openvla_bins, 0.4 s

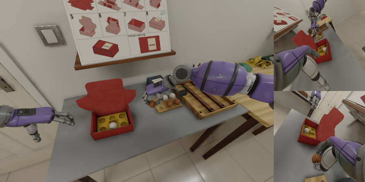R 80 61 556, 0 71 71, -98 -12 12, 31, tips 15 21 124, 24 67 125, 6 67 125, -10 42 57. L -314 152 405, 7 72 70, -82 44 -37, 96, tips 15 12 123, 24 -106 124, 6 -106 125, -10 -40 67. Base. Head -15 42. Camera 529, 0 -74 -67

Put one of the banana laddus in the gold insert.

66 137 99 139 112 114 43 128 128 128 128 128 128 128 128 128 128 128 128 128 128 128 128 128 128 255 128 128 128 128 128 128 128 128 128 128 128 128 128 128 128 128 128
